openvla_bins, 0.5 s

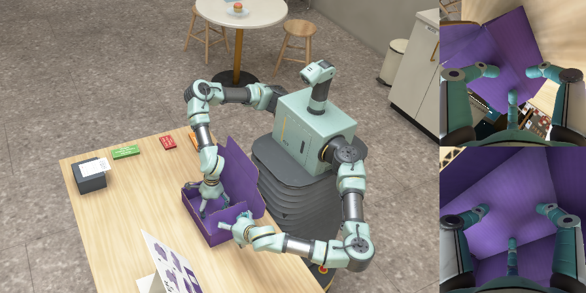R -36 238 1694, -4 73 68, 52 -57 64, 88, tips 0 -53 147, 46 26 148, -44 24 148. L 43 286 1541, -40 0 92, 26 96 11, 49, tips 0 32 133, 29 -16 134, -28 -16 134. Base. Camera 2127, 4 -74 -67

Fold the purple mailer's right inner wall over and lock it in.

128 128 128 128 128 128 158 128 128 128 128 128 128 128 128 128 118 127 140 75 146 106 88 128 128 128 128 128 128 128 128 128 128 128 128
